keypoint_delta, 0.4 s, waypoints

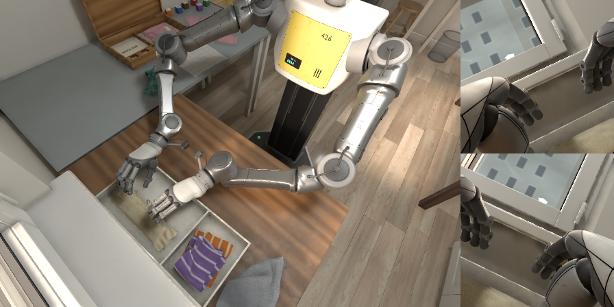R -258 693 324, -23 71 -66, -47 -68 -57, 57, tips 13 14 134, 25 88 135, 7 88 135, -11 89 131. L -169 695 252, -60 72 -35, 47 67 57, 58, tips 12 -14 134, 25 -88 135, 6 -88 135, -11 -89 131. Base. Camera 774, 5 83 56, 100 -6 0

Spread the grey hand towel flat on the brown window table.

R502497501502504505498499498t500499500i500501500m500501500r500501500 L500497501505504504500499498t500500500i500500500m500500500r500499500 B500500500
